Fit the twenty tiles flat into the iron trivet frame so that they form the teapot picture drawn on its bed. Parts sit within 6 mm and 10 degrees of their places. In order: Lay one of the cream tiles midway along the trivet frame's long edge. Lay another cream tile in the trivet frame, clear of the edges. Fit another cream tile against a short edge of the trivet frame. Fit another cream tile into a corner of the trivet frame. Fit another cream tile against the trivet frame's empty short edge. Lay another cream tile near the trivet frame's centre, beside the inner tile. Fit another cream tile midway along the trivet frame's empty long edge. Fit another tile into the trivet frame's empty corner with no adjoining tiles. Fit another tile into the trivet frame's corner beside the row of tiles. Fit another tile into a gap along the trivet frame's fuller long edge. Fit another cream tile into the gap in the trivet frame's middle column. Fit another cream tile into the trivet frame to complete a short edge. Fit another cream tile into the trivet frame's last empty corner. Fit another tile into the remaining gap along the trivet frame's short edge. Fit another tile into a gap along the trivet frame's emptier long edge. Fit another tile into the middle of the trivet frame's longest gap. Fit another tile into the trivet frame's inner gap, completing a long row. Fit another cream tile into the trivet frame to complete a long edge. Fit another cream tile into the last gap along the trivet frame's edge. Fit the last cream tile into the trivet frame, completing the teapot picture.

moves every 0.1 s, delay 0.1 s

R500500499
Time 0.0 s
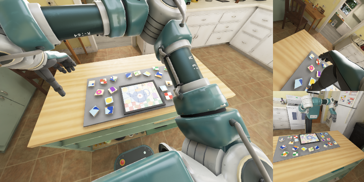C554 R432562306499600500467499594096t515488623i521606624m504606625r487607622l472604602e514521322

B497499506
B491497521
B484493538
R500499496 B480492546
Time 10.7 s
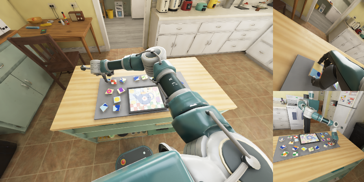C554 R444632375498600500514500599030t515516624i515577625m506543567r490540559l479540553e520560329

R555499481499531499500
R556500481499531499500m500501498r500501499l500501499
R556500481499531498500
R556500480499532498500
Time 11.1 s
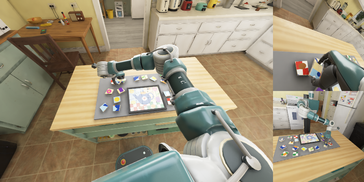C554 R466632369498600500553501585030t515516624i515577625m506544564r490541557l478541552e532559331

R556500480499532499500m500501499r499501499
R557500481499531499500e534499498
R556500481499531499500e529489498
R553499482500530499500e525477498
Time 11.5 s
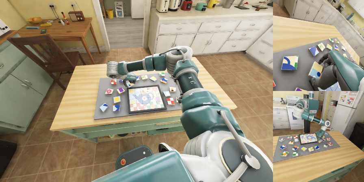C554 R486632362498600500581501559030t515516624i515577625m506545563r490542557l478541551e545560331

R548500483500527499500e525480497
R538500487499522499500e522491496
R527501490499516499500e518499497
R514501494499509499500
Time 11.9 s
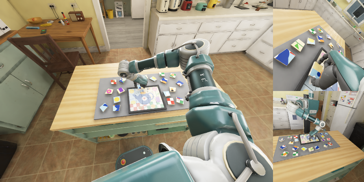C554 R508632355499600500598501520030t515516624i515577625m506545562r490542556l478541551e556553329

R505500497
hold
hold
hold
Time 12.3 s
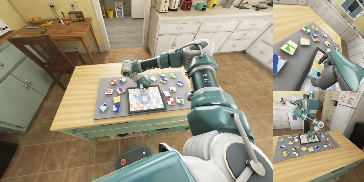C554 R512632354500600499599500512030t515516624i515577625m506545562r490542556l478541551e558553329

hold
R499499498
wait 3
R500501499499500501500
R501503499
R501505499499501501500
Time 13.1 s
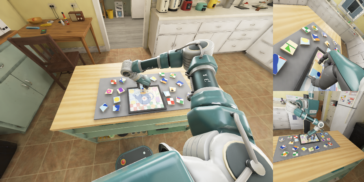C554 R512632354499600499599501513030t515516624i515577625m506545562r490542556l478541551e558553329

R500506498
R499507499
R499506499
R500504499
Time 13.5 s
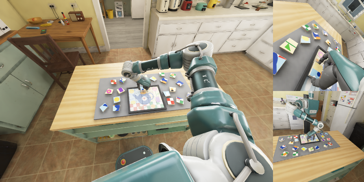C554 R512635354498600498599502512030t515516624i515577625m506545562r490542556l478541551e558554329

hold
hold
hold
Rt500504500i500496500
Rt500499500i500499500
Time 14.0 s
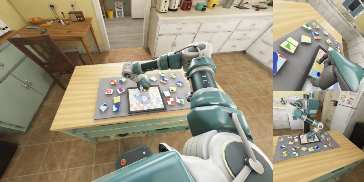C554 R512636354499600498599502512030t515516624i515577625m506545562r490542556l478541551e558555329

Ri500501500
Rt500499500i500502500
Rt500499500i500502500
hold
R499496499t500499500
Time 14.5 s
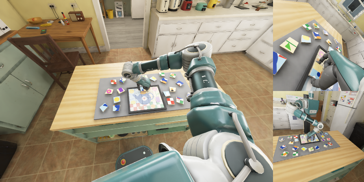C554 R512636354499600498599502512034t515514624i515580625m506545562r490542556l478541551e558555329

R499489499i500501500m500499505r500500503l500499501
R494485501500496500500m500498507r500499504l501498505
R486485506500490500500m500499508r500498507l500499504
R475489513501482500500m500500506r500499505l500499503
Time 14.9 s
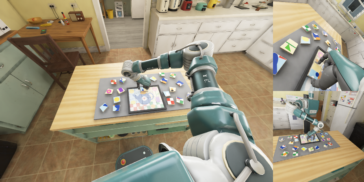C554 R512633354498600498599502513034t515513624i515580625m506544566r490542559l478540553e558553329

R466493518501475501500m500500505r500499505l500500502
R460497521501470501500r500500502
R457498523502468500500r500500502l501500502
R455499524502467500500
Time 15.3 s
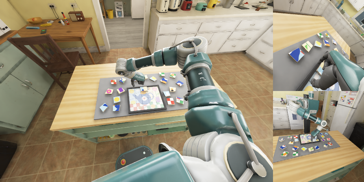C554 R499630361498600498590502544034t515513624i515581625m506543573r490540565l478540557e550551330

R455499525502466500500l500500502
R456500524502467501500
R459503522502469501500l500500501
R465506518501474500500
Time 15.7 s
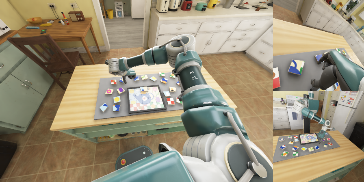C554 R482630371499600499560501580034t515513624i515581625m506543574r490540566l478540559e541550331

R474508513501480500500
R483507508501488500500
R493504503501494501500
hold
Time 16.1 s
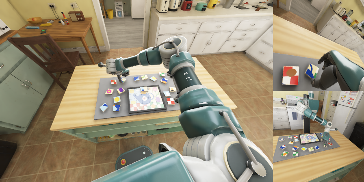C554 R470633377500600500535500594034t515513624i515581625m506543574r490540566l478539559e535552331

hold
hold
R499504498500501500500
R499510497500501499500
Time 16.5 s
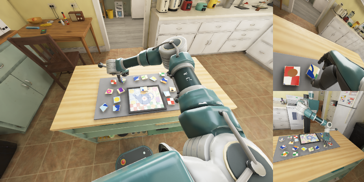C554 R470633378499600501533500594034t515513624i515581625m506543574r490540566l478539559e535552331

R499513497
R499511498t500503500i500497500
Rt500508500i500492500
Rt500502500i500498500
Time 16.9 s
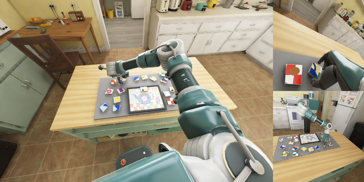C554 R470637377500600500534500594033t515513624i515580625m506543574r490540566l478539559e534555331

Rt500506499i500494499m500500499r500500499l501500499
Rt501507499i501493499m500500497r500500497l501500497
R500500499t501509499i501492499
R500498499i501492499m500500497r500500497
